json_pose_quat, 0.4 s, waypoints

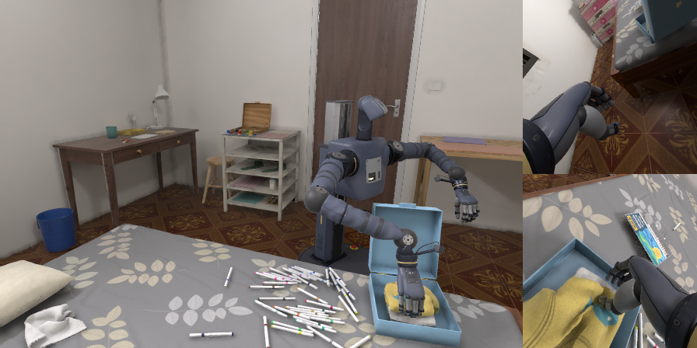R 546 -390 86, -11 23 -97, 69 -68 -24, 33, tips 15 23 124, 21 71 125, 4 71 125, -12 71 122, -28 73 109. L 430 271 177, 6 -6 -100, -77 64 -9, 34, tips 15 -23 124, 21 -71 125, 4 -72 125, -13 -72 122, -28 -74 109. Base. Camera 932 -1333 791, -75 60 -28, 62 78 0
{"right": {"position": [0.546, -0.390, 0.086], "rotation": [0.126, -0.918, -0.377, 0.008], "gripper": 0.033, "thumb": [0.015, 0.023, 0.124], "index": [0.021, 0.071, 0.125], "middle": [0.004, 0.071, 0.125], "ring": [-0.012, 0.071, 0.122], "little": [-0.028, 0.073, 0.109]}, "left": {"position": [0.430, 0.271, 0.177], "rotation": [0.015, -0.425, 0.904, -0.040], "gripper": 0.034, "thumb": [0.015, -0.023, 0.124], "index": [0.021, -0.071, 0.125], "middle": [0.004, -0.072, 0.125], "ring": [-0.013, -0.072, 0.122], "little": [-0.028, -0.074, 0.109]}, "base": [0.000, 0.000, 0.000]}

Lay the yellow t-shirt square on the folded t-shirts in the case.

{"right": {"position": [0.546, -0.389, 0.114], "rotation": [0.123, -0.912, -0.391, 0.009], "gripper": 0.034, "thumb": [0.015, 0.022, 0.124], "index": [0.021, 0.072, 0.125], "ring": [-0.012, 0.072, 0.122]}, "left": {"position": [0.431, 0.271, 0.177], "gripper": 0.033}}
